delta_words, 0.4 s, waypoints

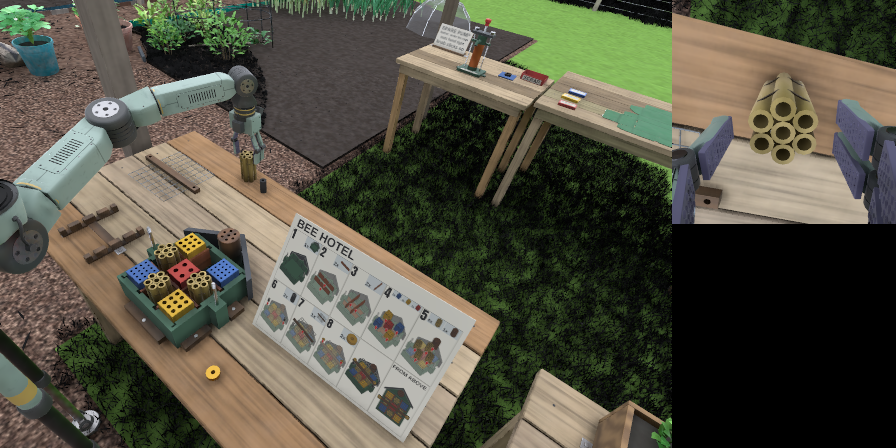R -223 716 1077, 0 100 1, 90 0 -44, 76. Base. Camera 821, 7 68 73, 99 -10 0

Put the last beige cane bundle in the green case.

R down 2 tipaway 0 close 33 B500500500
